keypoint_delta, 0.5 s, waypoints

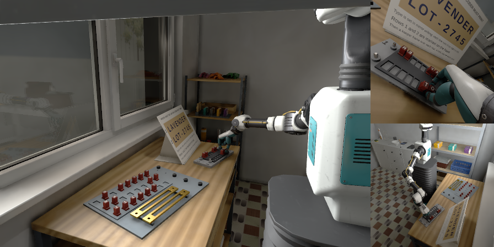R 243 501 1330, -1 100 1, -81 -1 59, 5, tips 15 32 125, 16 60 126, 6 44 69, -10 41 61, -21 40 56. Base. Camera 544, 0 25 97, 100 -2 0

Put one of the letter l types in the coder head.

R493475496516501489486500510t500489500i500513500m500499503r500499503l500500502 B500500500
